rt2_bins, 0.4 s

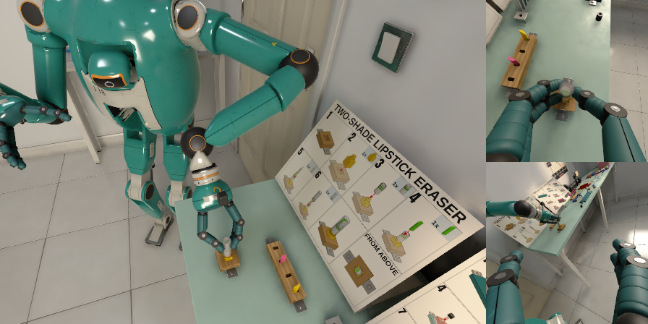R 390 -48 214, 33 89 -32, 80 -44 -41, 126, tips 0 -75 146, 12 74 147, -12 74 147. L 490 425 74, 51 39 -77, 60 -80 0, 11, tips 0 14 145, 12 -13 147, -12 -14 146. Base. Camera 794 500 615, -73 -11 -68, -18 98 4

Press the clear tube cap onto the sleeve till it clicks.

0 128 128 128 128 128 128 0 128 128 128 128 128 128 128 128 128 128 127 136 128 128 128 254 128 128 128 128 128 128 128 127 128 128 128 128
